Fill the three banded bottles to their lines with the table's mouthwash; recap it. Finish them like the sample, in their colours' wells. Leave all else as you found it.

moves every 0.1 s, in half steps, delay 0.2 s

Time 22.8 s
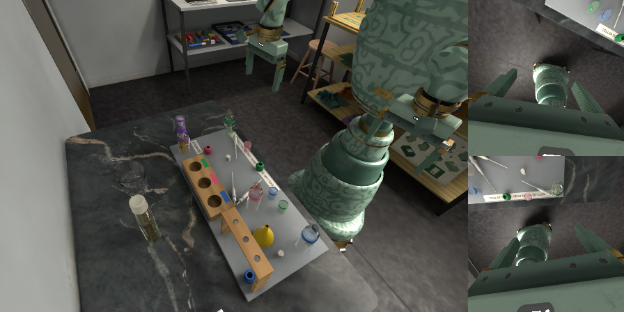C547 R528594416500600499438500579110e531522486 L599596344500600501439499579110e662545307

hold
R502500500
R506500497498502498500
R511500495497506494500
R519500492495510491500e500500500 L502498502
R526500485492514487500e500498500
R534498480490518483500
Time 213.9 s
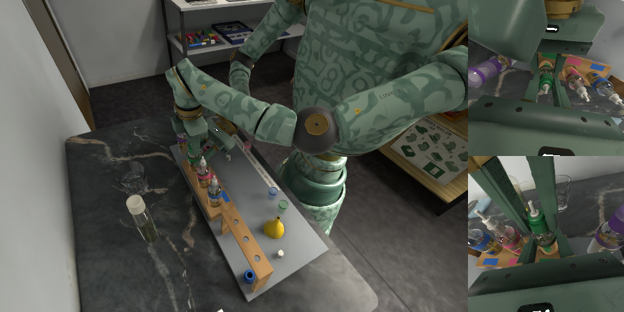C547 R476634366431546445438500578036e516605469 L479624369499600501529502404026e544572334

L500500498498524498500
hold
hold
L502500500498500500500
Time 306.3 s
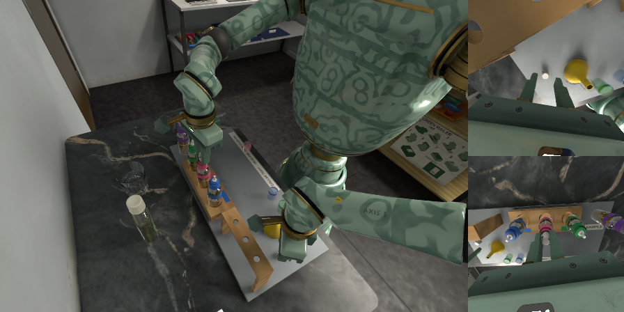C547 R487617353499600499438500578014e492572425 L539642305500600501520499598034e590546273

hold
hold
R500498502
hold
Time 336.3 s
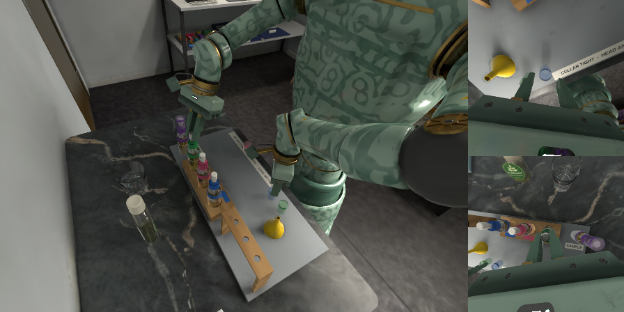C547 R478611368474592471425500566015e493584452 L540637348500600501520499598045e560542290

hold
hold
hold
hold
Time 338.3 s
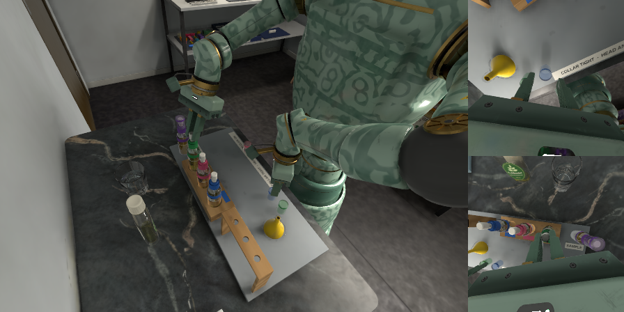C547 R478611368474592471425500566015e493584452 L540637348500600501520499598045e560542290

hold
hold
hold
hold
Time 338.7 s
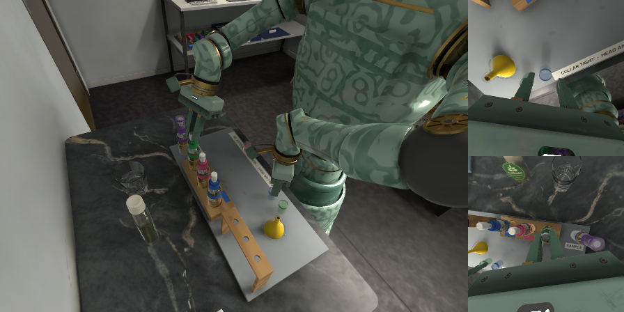C547 R478611368474592471425500566015e493584452 L540637348500600501520499598045e560542290

hold
R500514500 L500520498
R500526500500500500517 L500540498
R502520500 L500542498
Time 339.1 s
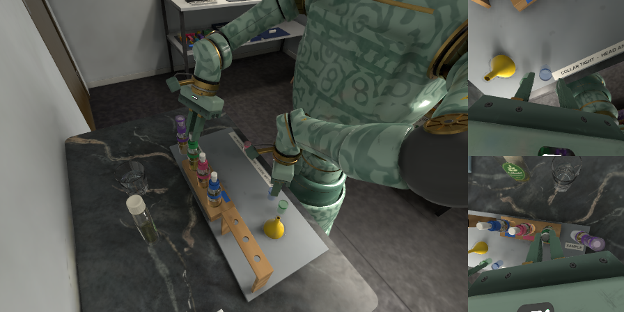C547 R478611368474592471425500566015e493585452 L540638348500600501520499598045e560544290

L500532500
L500518502
L500508502
hold
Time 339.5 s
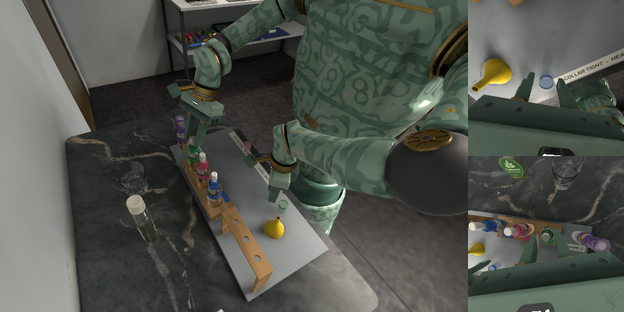C547 R478615368474592471425500566032e494586453 L539646348500600501520499598045e560549291

hold
L502500500500500500471
hold
hold
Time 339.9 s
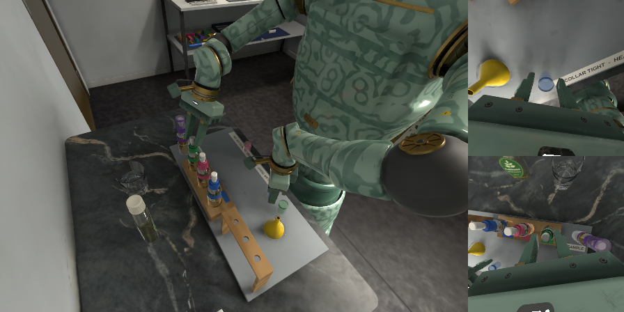C547 R478615368474592471425500566032e494586452 L539647348500600501520499598045e560550291

L500498500
R502496502500500500513 L500494500
R509482507 L498470500
R522472516502500498500 L494442499500496500500
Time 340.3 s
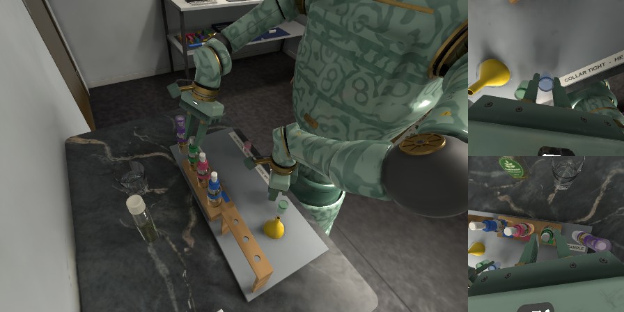C547 R478615368474592471425500566032e494586453 L539647348500600501520499598026e560550291

R548496531507504493500e499500512 L486416498500488500500
R572530546513508486500 L479402496500480498500
R583550553514510482500 L473396495500476498500
R583556553516510482500 L469398493498476500500
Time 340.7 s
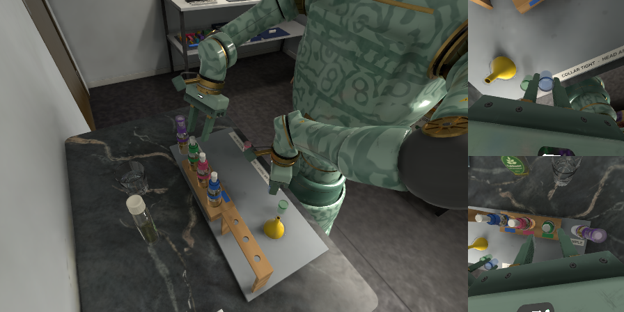C547 R486613372477594475426500568045e494586455 L537633347500600501514499599026e561537290

R583556553516510484500 L457406491500474500500
R581556553516510484500e518522520 L440418487500474498500
R581556553516510482500e522524518 L419444481500476498500
R578554551518510484500e522522516 L405470479500476500500
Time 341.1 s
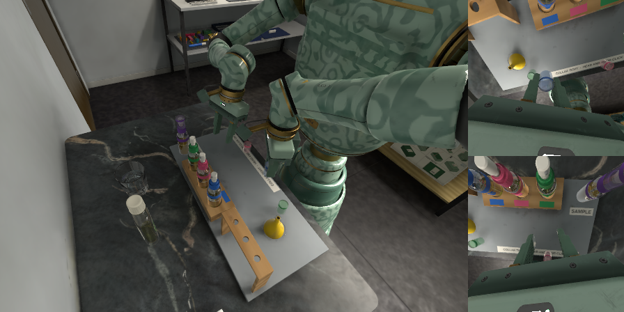C547 R503625384487598487432501573045e497589460 L529612345500600501495499600026e563522291

R565542543515508486500 L397488478500476502500
R548530531511506491500 L399498475498476502500
R526516517 L415500480498480502500
R509506505502500498500 L436500485500486502500
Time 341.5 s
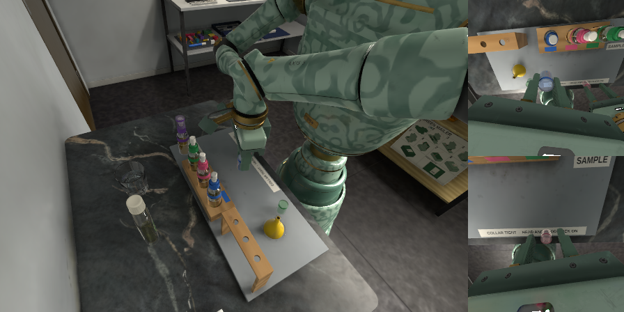C547 R518636393498600498437500578045e501593463 L508606341501600501477500597026e556522297

R502500502 L465500492
L490502497
hold
hold
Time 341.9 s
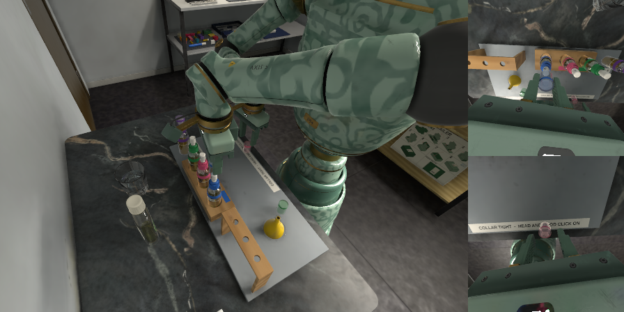C547 R520637395499600500437500578045e501593464 L496606338501600501469499595026e553525300

hold
hold
hold
L502498500500498500500
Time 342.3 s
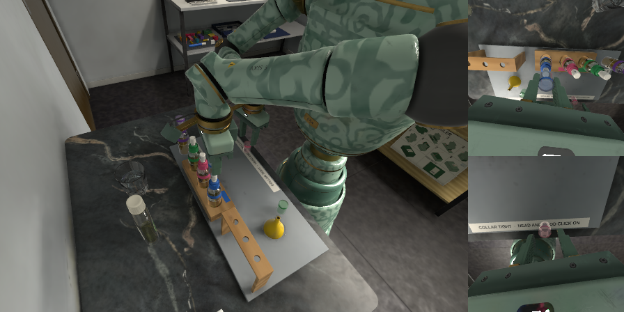C547 R520637395499600500437500578045e501593464 L496606338500600501469500595026e553525300

hold
hold
L500500502
hold
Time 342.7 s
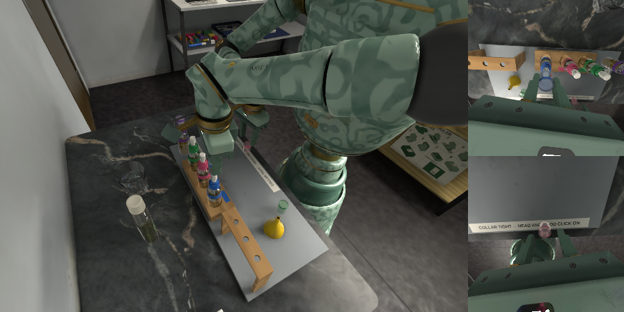C547 R520637395499600500437500578045e501593464 L497606338500600501468500595026e553525300

hold
hold
hold
hold
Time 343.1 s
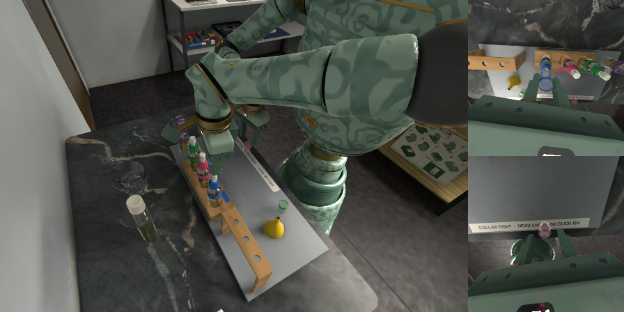C547 R520637395499600500437500578045e501593464 L497606338500600501468500595026e553525300

hold
hold
hold
hold
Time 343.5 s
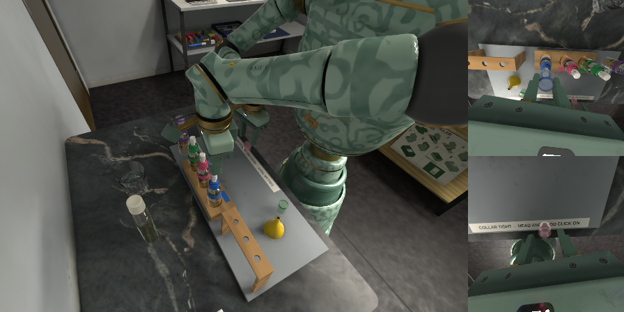C547 R520637395499600500437500578045e501593464 L497606338500600501468500595026e553525300

L500500500
L500510500
L500522500
L500534500
